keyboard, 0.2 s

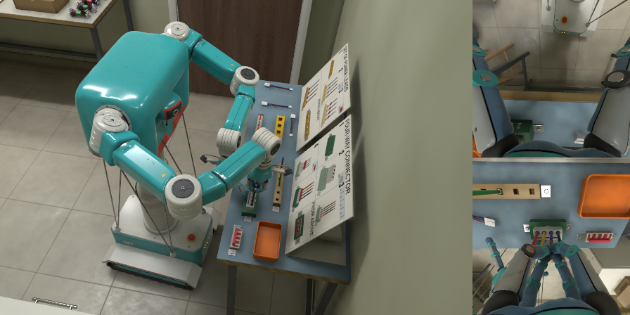R 94 1020 808, -8 100 1, -82 -6 -57, 0, tips 0 -6 122, 7 0 123, 0 7 123, -6 0 123. L 4 1127 916, 1 100 -3, -59 3 81, 126, tips 0 105 99, 104 0 100, 0 -104 100, -104 0 100. Base. Camera 1136, 2 73 68, 100 -3 0

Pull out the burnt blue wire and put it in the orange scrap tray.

R> r1 L> middle 0 0 1
